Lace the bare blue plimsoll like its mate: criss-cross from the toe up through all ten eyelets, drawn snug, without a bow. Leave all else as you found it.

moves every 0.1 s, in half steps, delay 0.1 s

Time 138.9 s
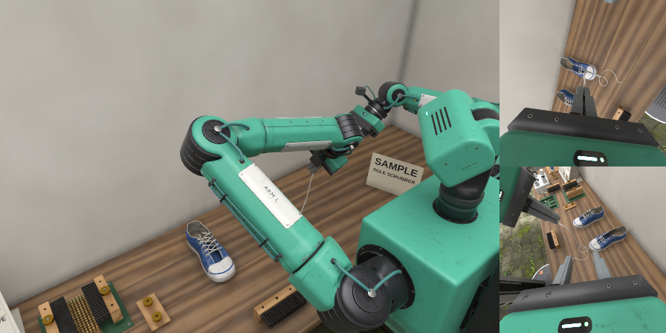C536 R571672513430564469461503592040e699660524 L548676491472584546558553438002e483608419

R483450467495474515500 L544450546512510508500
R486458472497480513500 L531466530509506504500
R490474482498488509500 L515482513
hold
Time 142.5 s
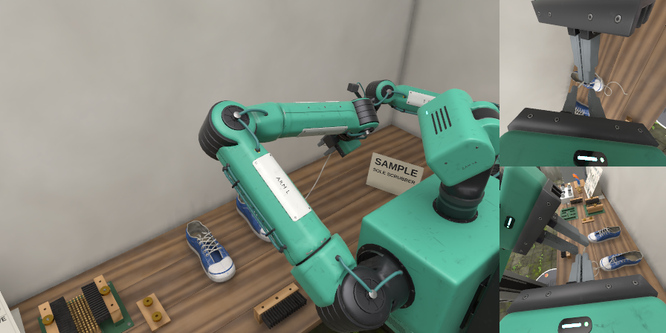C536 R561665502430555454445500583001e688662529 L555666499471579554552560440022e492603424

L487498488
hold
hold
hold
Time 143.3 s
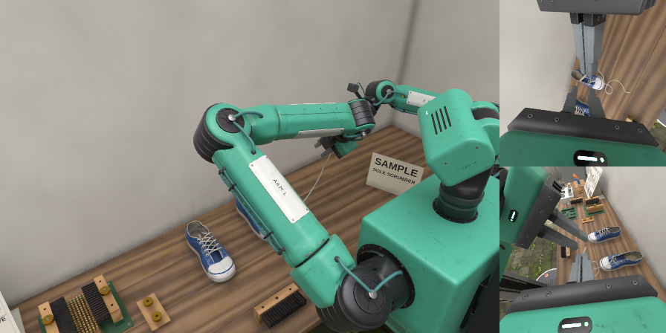C536 R561665502430555454445500583001e688662529 L553666498471579554552560440022e490603422

R500498498500488498500 L500498498502506489500
R498498500499476496500 L498500498501510477500
R492498502499470494500 L494504499502512471500
R492498502498468492500 L496504501502512469500
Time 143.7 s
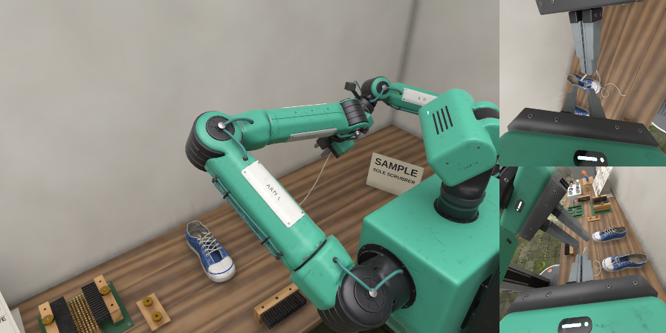C536 R561665503437556446436502576001e685663531 L553666498483581556556555437022e485607420

R498498500498468492500 L500502500501512467500
R500496502498468492500 L502500498503514467503
R500496502498472492500 L502500498503514467500e453552469
R498496500499476494500 L500500498501512467500
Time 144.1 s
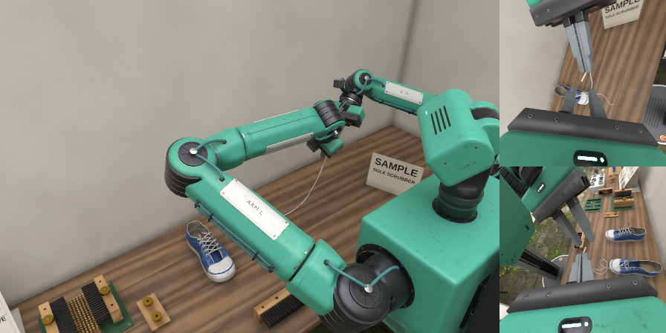C536 R560665504456558432419507558001e673664534 L553667499509582557561541432025e473618414

R500498498499486496500 L498500498501512467500
R500498498 L498498498501514467500
L500498498501514467500
L502496498504514469500
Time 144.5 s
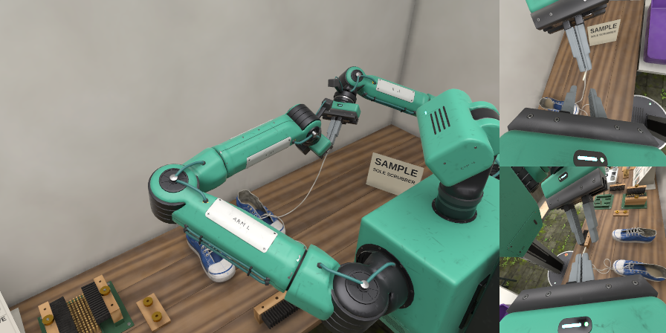C536 R560665505463559428415510551001e667664535 L552667499534576555563525426025e464630408

L500498498504514469500
L498498498501512467500
L498496498501512467500
L497496496501512467500
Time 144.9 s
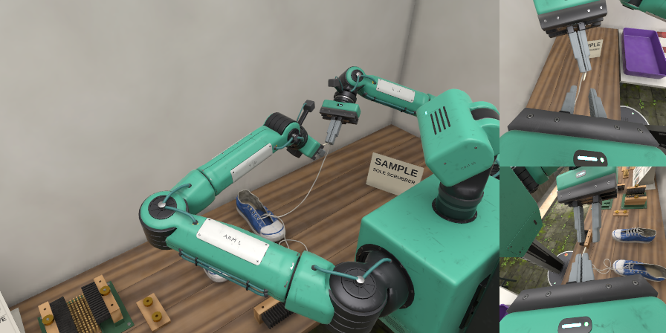C536 R560665505463559428415510551001e667664535 L552667499557564552560511421025e459644404

L497496496502512471500
L498496498503510475500
L500496498501506485500
L502498498501502496500
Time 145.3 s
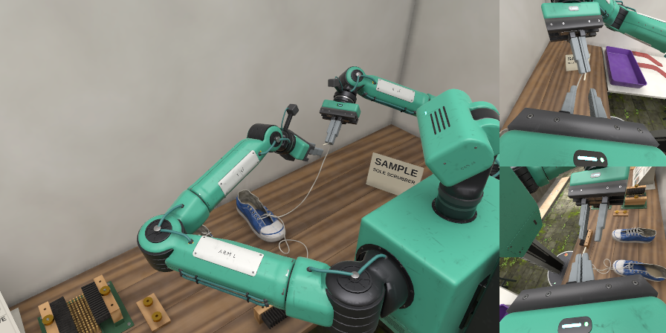C536 R560665504463559428415510551001e667664535 L551666499572550547555500416025e456658401

hold
hold
hold
hold
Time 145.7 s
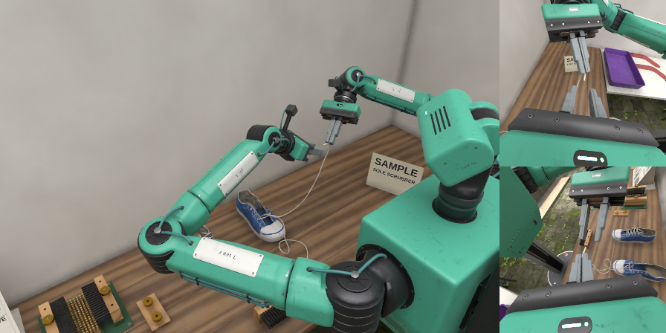C536 R560665504463559428415510551001e667664535 L552666499573550547554500416025e456659401

hold
hold
L504498497
hold
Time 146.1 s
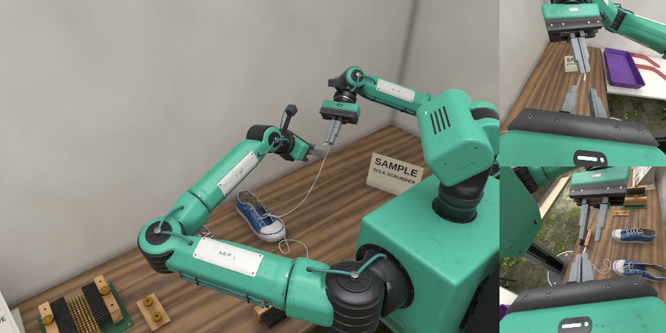C536 R560665505463559428415510551001e667664535 L552666499573550547554500416025e456659401

hold
hold
L511496506
L525494513500500500495
L530494516
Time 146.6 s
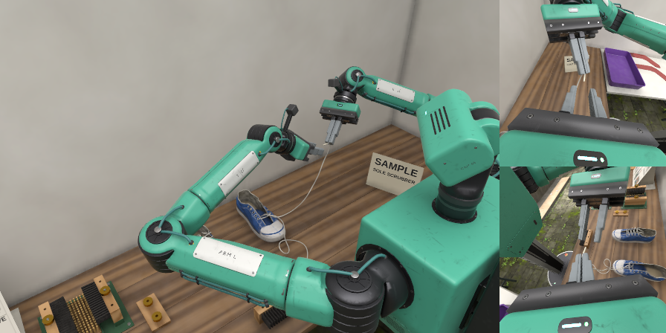C536 R560665504463559428415510551001e667664535 L553666500573550547554500416025e457659402

L528496515
L516496507
hold
hold
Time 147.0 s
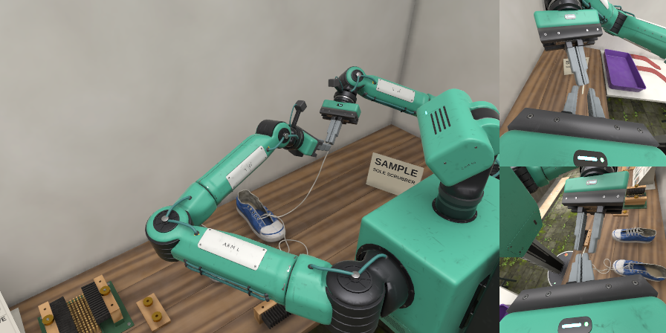C536 R560665505463559428415510551001e667664535 L558665503573550547554500416020e459658407

L499498496500500500480
hold
hold
hold
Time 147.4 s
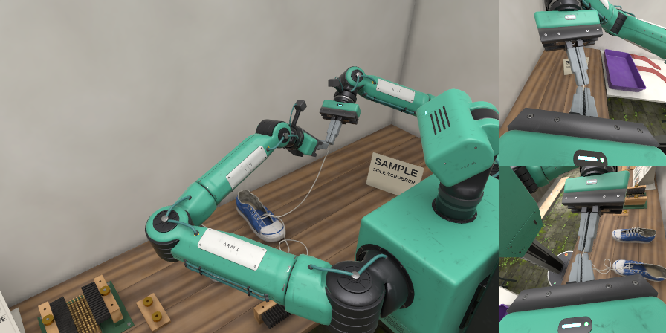C536 R560665504463559428415510551001e667664535 L558665503573550547554500416002e459657407

hold
hold
R499498496500500500529
hold
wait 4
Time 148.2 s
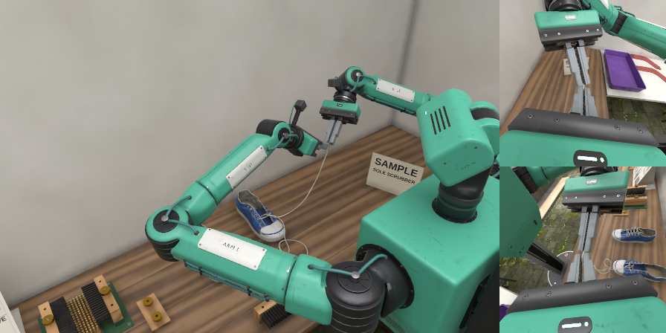C536 R560665504463559428415510551015e667664535 L558665503573550547554500416002e459657407

hold
hold
R502498498502506502500
R502498498503516504500
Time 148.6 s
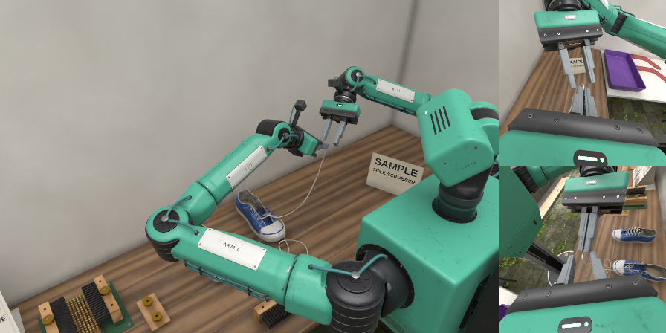C536 R560665504463559428415510552030e667664535 L558665503573550547554500416002e459657407

R501498496501524506500
R501496496502530508500e549494490
R500496498504532507500 Le500496500
R500496498504532507500
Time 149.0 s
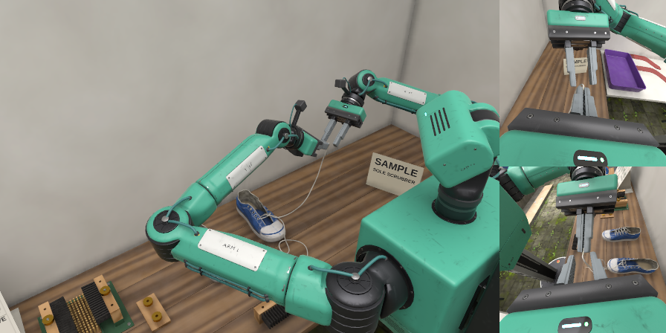C536 R560665504447558438426505568030e676663533 L558666503573550547554500416002e459658407

R500496498502532508500
R502498498501528506500
R502496498503520504500
hold
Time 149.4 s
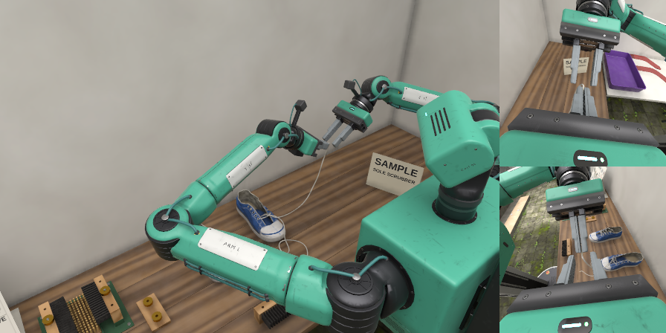C536 R560664504432556452443501582030e685662530 L558665503573550547554500416002e459657407

hold
hold
R499498496500500500470
hold
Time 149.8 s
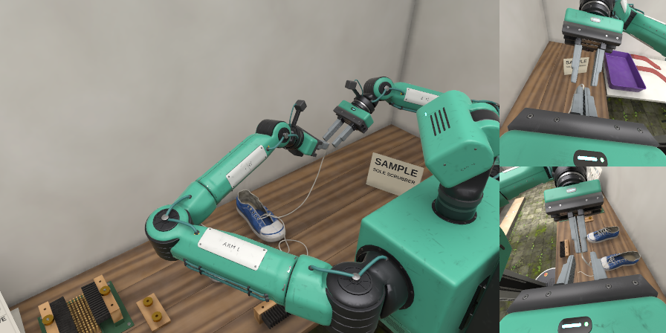C536 R560664504431556454445500583030e687661530 L558665503573550547554500416002e459657407

hold
hold
hold
hold
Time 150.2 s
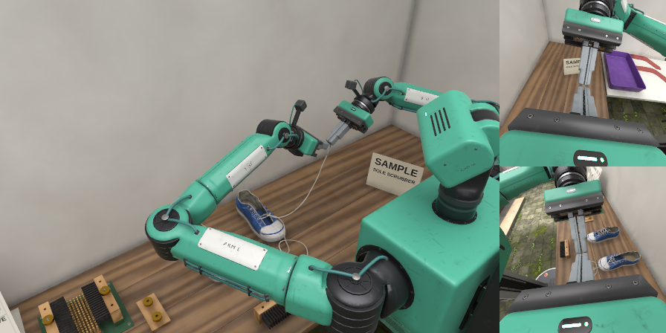C536 R560664504431556454445500583001e687661530 L558665503573550547554500416002e459657407

hold
L497498495500500500513
L492498491500500500520
L487498486
